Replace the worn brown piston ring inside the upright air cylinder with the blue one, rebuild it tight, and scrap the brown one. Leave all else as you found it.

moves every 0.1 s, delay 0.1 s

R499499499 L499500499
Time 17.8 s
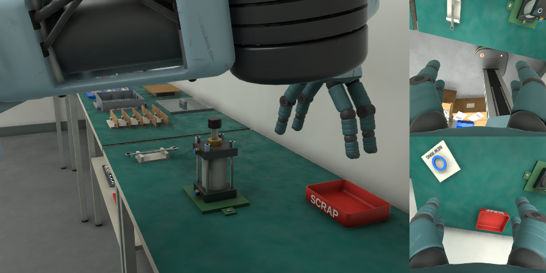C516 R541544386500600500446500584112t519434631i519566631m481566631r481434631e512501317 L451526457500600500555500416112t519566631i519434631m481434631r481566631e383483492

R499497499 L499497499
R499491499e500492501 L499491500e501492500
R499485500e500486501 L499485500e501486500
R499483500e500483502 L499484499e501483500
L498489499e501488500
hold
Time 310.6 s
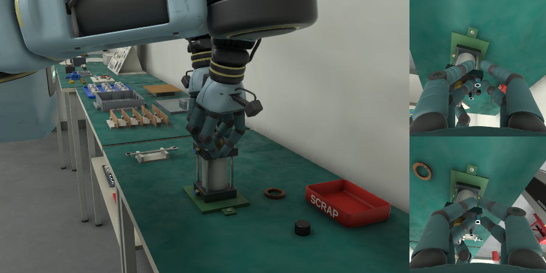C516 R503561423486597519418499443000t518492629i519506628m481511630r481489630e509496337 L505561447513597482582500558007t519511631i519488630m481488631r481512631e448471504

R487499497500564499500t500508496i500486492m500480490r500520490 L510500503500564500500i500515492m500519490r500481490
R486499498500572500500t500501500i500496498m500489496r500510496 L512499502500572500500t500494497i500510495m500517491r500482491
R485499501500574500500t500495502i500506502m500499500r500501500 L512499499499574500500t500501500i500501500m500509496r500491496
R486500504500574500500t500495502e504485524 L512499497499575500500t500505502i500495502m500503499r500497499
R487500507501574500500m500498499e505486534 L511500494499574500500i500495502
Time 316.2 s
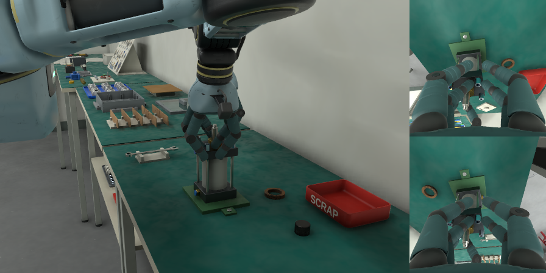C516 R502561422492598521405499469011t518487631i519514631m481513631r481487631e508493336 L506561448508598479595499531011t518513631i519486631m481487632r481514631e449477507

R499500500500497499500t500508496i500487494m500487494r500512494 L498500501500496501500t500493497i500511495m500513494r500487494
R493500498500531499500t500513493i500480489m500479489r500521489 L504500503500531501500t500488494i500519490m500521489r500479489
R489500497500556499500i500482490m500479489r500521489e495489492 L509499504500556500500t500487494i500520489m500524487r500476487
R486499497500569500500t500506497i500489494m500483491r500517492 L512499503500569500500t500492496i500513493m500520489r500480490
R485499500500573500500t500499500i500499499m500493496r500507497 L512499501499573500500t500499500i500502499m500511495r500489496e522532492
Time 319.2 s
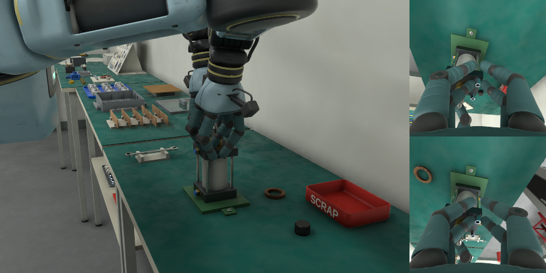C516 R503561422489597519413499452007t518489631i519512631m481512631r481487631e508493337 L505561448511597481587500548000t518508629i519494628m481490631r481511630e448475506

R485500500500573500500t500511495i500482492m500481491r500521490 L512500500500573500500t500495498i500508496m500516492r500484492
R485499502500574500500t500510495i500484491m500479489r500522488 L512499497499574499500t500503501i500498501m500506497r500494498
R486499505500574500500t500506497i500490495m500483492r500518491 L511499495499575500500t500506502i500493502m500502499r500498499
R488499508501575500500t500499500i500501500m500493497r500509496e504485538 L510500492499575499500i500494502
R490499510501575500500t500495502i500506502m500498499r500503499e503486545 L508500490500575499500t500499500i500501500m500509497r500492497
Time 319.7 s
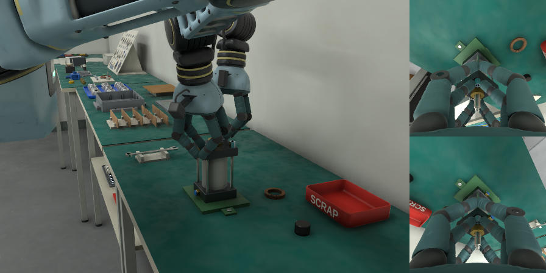C516 R498561423511598519413500549000t518494628i519505628m481510630r481490630e508488340 L510561448488597481587500451000t518510629i519494628m481489630r481511630e457488503

R492499511501575500500e501489548 L505500488500574499500t500488494i500517491m500522488r500478488
R495499510501562500500t500499500i500500499m500493497r500507497e500494539 L503500489500561500500t500479488i500529480m500534477r500466478
R497500507500538500500t500508496i500488494m500482492r500517492 L501499493499538500500t500481488i500527479m500535474r500465475
Rt500507496i500489495m500484493r500515493 L500499497500516500500t500485491i500522484m500532478r500468479
R499499500500504500500t500501500i500498500m500493497r500507497 L499499499t500496498i500508495m500518490r500482490
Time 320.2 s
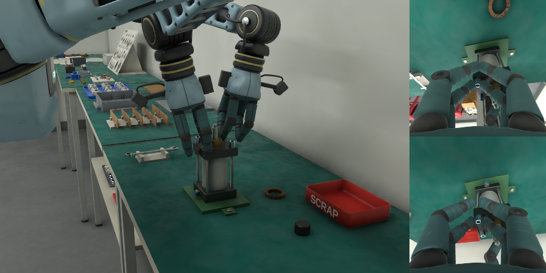C516 R495561426522598503488500599000t518492629i519507627m481512630r481490630e508483357 L512561444477597497511500401000t518507627i519497626m481490630r481510630e465493491

R500499497501487500500t500492502i500509503m500502500r500497500 L498499502500486499500t500508503i500491503m500500499r500499499
R501499493501463500500t500490503i500512504m500505501r500494501 L497499506500463499500t500512504i500484505m500494501r500506501
R503500490500443500500i500510503m500505501r500493501e500507461 L495499510500443500500m500493501r500507501e486492527
R505500488500431500500e498509455 L492499511500431500500i500490503r500506502e481488532
R507500490500427500500t500499500i500502501m500502500r500498500e496511456 L490499510500427500500t500501501i500496501m500497501r500503501e478484532
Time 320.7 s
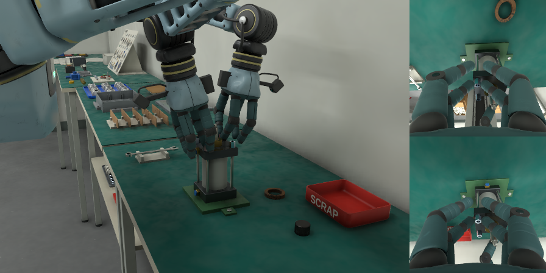C516 R496561425520598509460500592014t518484631i519515630m481515631r481486631e509485351 L512561446480598491539500408016t518517631i519485630m481486630r481514630e463492495

R509500492500426500500e496514461 L488499508499426500500i500499500e476482530
R511499495500426499500e497516470 L487499506499426500500t500499500i500501500m500501500r500499500e475478525
R513499497501426499500e499516481 L486499503499426501500m500501500e476475518
R513499500501425499500t500504500i500495500m500495500r500505500e501514493 L485499500499426501500t500495500i500504500m500506500r500494500e480469507
R512500502500425500500e504512504 L485500497499426501500t500495500
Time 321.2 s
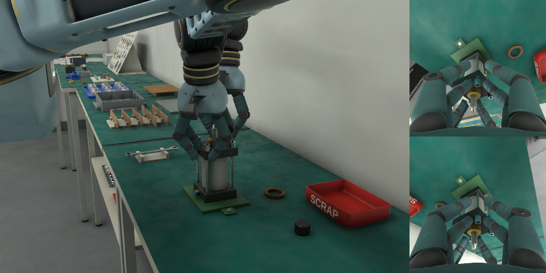C516 R500561422502598522401499511017t518483631i519517631m481517631r481484631e507490336 L508561448499598478599499489019t518518631i519482631m481483631r481516631e453484507

R509500503500439500500t500504500i500495500m500495500r500505500 L488499497500439500500t500495500i500504500m500505500r500495500
R505500503501462500500t500501500i500498500m500499500r500501500 L492499498500462501500t500495500i500504500m500503500r500499500
R499500500501497499500t500506498i500490496m500490496r500510496 L498499500500497501500i500504500m500501500
R493500497500531499500t500512494i500480490m500481490r500520490 L504500503500531501500t500497498i500504498m500506497r500493497
R489499496500556499500t500516491i500475485m500474485r500527484e495489492 L509500504500556500500t500500499i500502500m500502499r500497499
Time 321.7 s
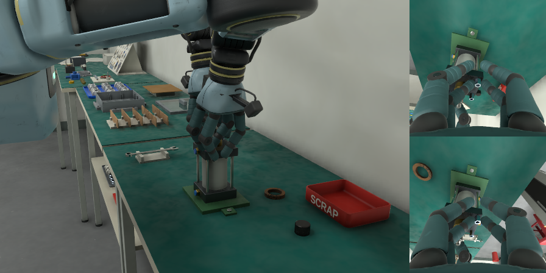C516 R503561423486597518418499443006t518488631i519510631m481512631r481488631e508494337 L505561448513597482582500557007t518511631i519488631m481488632r481513632e448473505

R486499498500569500500t500511494i500482489m500477487r500525486e496485498 L511500503499569500500r500497499
R485499500500573500500t500504498i500492495m500485493r500516492e499483508 L512500500499573500500t500501501m500502500r500497500
R486499503500574500500t500498501i500502500m500495498r500506498e502484519 L512500498499574500500
R487499505501574500500t500495502i500506502m500498499r500502499e503485530 L511500495499575499500m500503499r500496499
R488499508501575500500m500498499e504486538 L510500492499575499500m500504499
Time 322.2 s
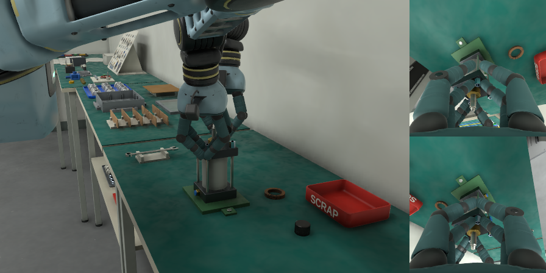C516 R499561422507598521404500529000t518492628i519505628m481511630r481489630e507488338 L509561448493597479596501470005t518510631i519490631m481488632r481512632e455486505

R490499510501575500500t500501500i500498499m500492497r500508497e503488544 L508500490500575499500r500495498
R492499512501575500500t500511495i500484492m500479490r500520490e502490547 L505500488500574500500m500504499
R495499511501562500500t500519489i500473482m500468480r500531480e500494540 L503500489500561500500m500505499r500495498
R497499507501538500500t500517490i500476483m500467479r500531479 L501500493500538500500
Rt500513492i500480486m500471482r500528482 Lt500506500i500494500m500498498r500501498
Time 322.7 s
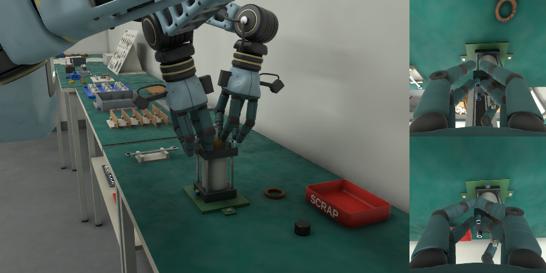C516 R495561426522597505477500597000t518493628i519503627m481511630r481491630e508483355 L512561445477597495522500403005t518510631i519490631m481488632r481512632e464493492

R499499500500504500500t500503498i500493496m500483492r500516492 L499499499500504499500m500497498r500502498
Rt500492502i500510502m500499499r500499499 L499499500500499499500m500496498r500503498
Rt500488503i500516504m500505501r500493501
Rt500490503i500515504m500506501r500493501 Lm500498500r500503501
Rm500505501r500493501 Lm500499501
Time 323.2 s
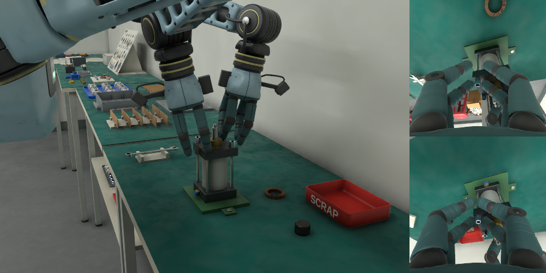C516 R495561426522597502491500600007t518487629i519509628m481513631r481488630e508483358 L513561444478597498509500400016t518516631i519484631m481485630r481514630e465493491

Rt500499501i500503502r500497501 Lm500499501
Rt500501500i500501501m500501500r500499500
R499500500500496500500i500499500r500501500 L498500501500496500500
R500500497500479500500m500499500 L497500504500478500500
R501499493500460500500t500501500 L496500508500456500500
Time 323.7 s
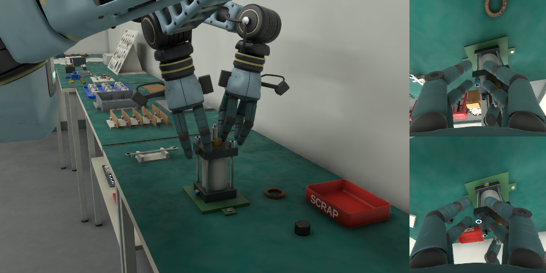C516 R495561426522597502490500600020t518482631i519518631m481517631r481483631e508483357 L513561444478597498510500401017t518516631i519484631m481484631r481516631e465493491

R503499491500445500500e500506464 L494499510500440500500
R505499490500439500500t500504500i500496500m500495500r500505500e498508461 L492499510500433500500t500495500i500504500m500505500r500496500
R507500491500437499500t500505500i500495500m500494500e497510461 L490499509500431500500
R507500493500440499500t500505500r500505500e496512466 L489499508500434500500t500495500i500504500r500496500e479482526
R505500495500456499500t500504500i500495500m500500499e497508479 L491499505499452500500t500499500i500501500m500501500r500499500
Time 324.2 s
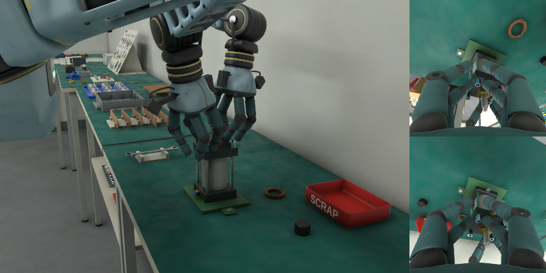C516 R497561423515597516428500569013t518485631i519515631m481514632r481487631e508486344 L511561447486598483577500436011t518513631i519486631m481486631r481514631e459490502

Rt500502499i500496499m500494498r500504499e499505489 Lt500495498i500508497m500508497r500492497
Rt500507497i500489495m500486494r500512495 Lt500490495i500516493m500516493r500483493
R500499500500499500500t500511494i500482490m500478489r500520489 Lt500486493i500521489m500521489r500478489
R499499500t500511495i500483491m500478489r500521489 L499499500500501501500t500490495i500515492r500480490
R498499500500504500500t500505498i500491496m500482492r500516492 L500499500500504500500t500497499i500505498m500511495r500489495
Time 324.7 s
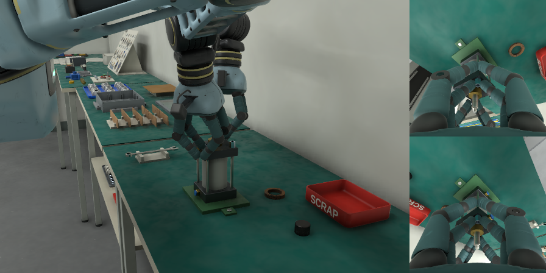C516 R498561422508597521407500537000t518493629i519505628m481511631r481490631e507488338 L509561448494597478596499473000t518506629i519495628m481490630r481511630e454486506

R496499502500516500500t500498501i500502501m500492497r500506498 L502499499500517500500t500504501i500495501m500501499r500498499
R494499503500530500500t500495502i500506502m500496499r500502499 L504499498500530500500
R493499505500541500500m500496498e502491523 L506499496500541500500t500503501i500496501m500502499
R493499505500543500500t500499500i500501500m500492497r500507497e502491525 L506500495500542500500t500496498i500506497m500511495r500489495
R495499504500531500500t500507496i500490495m500483492r500516492e501493520 L504500496500531500500t500488494i500517491m500521489r500479489
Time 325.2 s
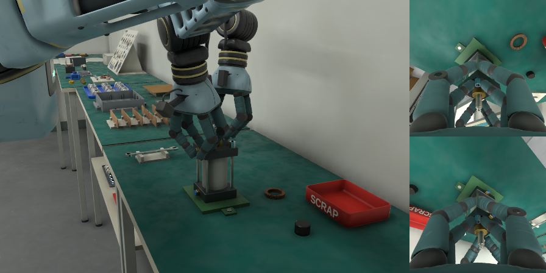C516 R497561423513597518420500561003t518490630i519509629m481511631r481489631e508486342 L510561448488597481585500448003t518510630i519491629m481489630r481512631e457489503

Rt500510495i500485493m500479490r500520490 Lt500485492i500522487m500526485r500474485
R499499501500505500500t500505498i500492497m500485493r500514494 L500499499500505499500t500493496i500512493m500519490r500482490
R499499500500500500500t500496502i500504502m500497498r500503499 L499499500500499499500t500504501i500498501m500505498r500495498
Rt500491503i500512504m500505500r500495501 Lt500511503i500488504m500495501r500505501
Rt500491502i500512503m500506500r500494500 Lt500511503i500487504m500494501r500506501
